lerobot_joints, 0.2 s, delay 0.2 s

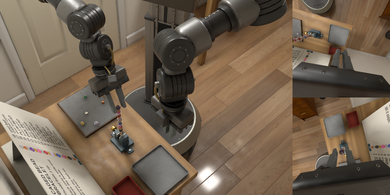R joints 99 1 -107 87 -51 0 -64, 556 87 223, 19 36 -91, 88 -47 -1, 25. L joints 112 26 -122 79 -71 24 118, 610 281 278, 0 -1 -100, 40 92 -1, 11. Torso joints 831. Base. Camera 1091 430 1045, -57 -26 -78, -41 91 0
{"right_j1.pos": 98.7, "right_j2.pos": 0.8, "right_j3.pos": -107.4, "right_j4.pos": 86.8, "right_j5.pos": -51.1, "right_j6.pos": -0.3, "right_j7.pos": -64.1, "right_grip.pos": 23, "left_j1.pos": 111.9, "left_j2.pos": 25.7, "left_j3.pos": -122.3, "left_j4.pos": 79.1, "left_j5.pos": -71.3, "left_j6.pos": 23.6, "left_j7.pos": 118.2, "left_grip.pos": 10, "t1.pos": 830.9, "forward.pos": 0.0, "left.pos": 0.0, "turn_left.pos": 0.0}

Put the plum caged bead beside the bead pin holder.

{"right_j1.pos": 98.7, "right_j2.pos": 1.1, "right_j3.pos": -107.3, "right_j4.pos": 87.5, "right_j5.pos": -50.9, "right_j6.pos": -0.9, "right_j7.pos": -63.9, "right_grip.pos": 8, "left_j1.pos": 111.9, "left_j2.pos": 25.7, "left_j3.pos": -122.3, "left_j4.pos": 79.2, "left_j5.pos": -71.3, "left_j6.pos": 23.6, "left_j7.pos": 118.2, "left_grip.pos": 0, "t1.pos": 830.9, "forward.pos": 0.0, "left.pos": 0.0, "turn_left.pos": 0.0}
